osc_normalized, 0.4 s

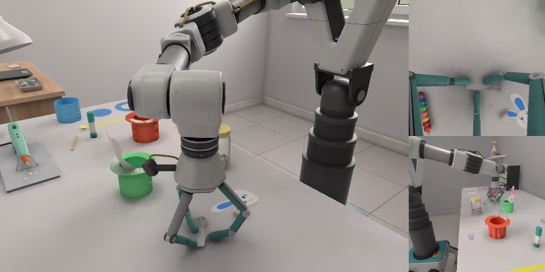R 594 189 -22, 1 0 -100, -88 -47 -1, 28, tips 0 -21 167, 17 10 167, -17 10 167. Base. Camera 816 581 413, -46 -78 -42, -86 51 0

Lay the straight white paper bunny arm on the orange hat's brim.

[0.000, 0.000, 0.000, 0.000, 0.000, 0.000, 0.83, 0.000, 0.033, -0.001, -0.033, -0.015, -0.001, 0.031, -0.022, -0.001, 0.000, 0.000, 0.000]
